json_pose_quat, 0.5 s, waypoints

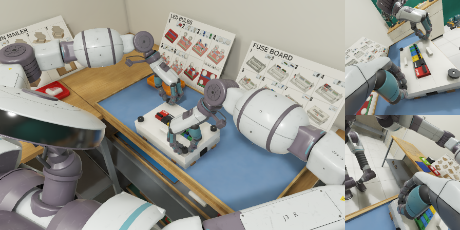R 557 -91 97, 0 -1 -100, -34 94 -1, 15, tips 21 40 153, 33 76 154, 9 74 153. L 780 92 99, 2 1 -100, 7 100 1, 15, tips 21 -40 153, 33 -76 154, 9 -75 154. Camera -44 -398 824, 66 38 -65, 46 -89 -6
{"right": {"position": [0.557, -0.091, 0.097], "rotation": [0.003, 0.173, -0.985, 0.006], "gripper": 0.015, "thumb": [0.021, 0.040, 0.153], "index": [0.033, 0.076, 0.154], "middle": [0.009, 0.074, 0.153]}, "left": {"position": [0.780, 0.092, 0.099], "rotation": [0.010, 0.036, 0.999, 0.006], "gripper": 0.015, "thumb": [0.021, -0.040, 0.153], "index": [0.033, -0.076, 0.154], "middle": [0.009, -0.075, 0.154]}}

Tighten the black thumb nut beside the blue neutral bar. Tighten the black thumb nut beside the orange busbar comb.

{"right": {"position": [0.557, -0.091, 0.098], "rotation": [0.000, -0.214, -0.977, -0.003], "gripper": 0.000, "thumb": [0.023, 0.053, 0.149], "index": [0.032, 0.069, 0.152], "middle": [0.009, 0.069, 0.151]}, "left": {"position": [0.780, 0.091, 0.098], "rotation": [0.002, 0.524, 0.851, 0.007], "gripper": 0.000, "thumb": [0.023, -0.056, 0.148], "index": [0.032, -0.069, 0.152], "middle": [0.009, -0.070, 0.152]}}
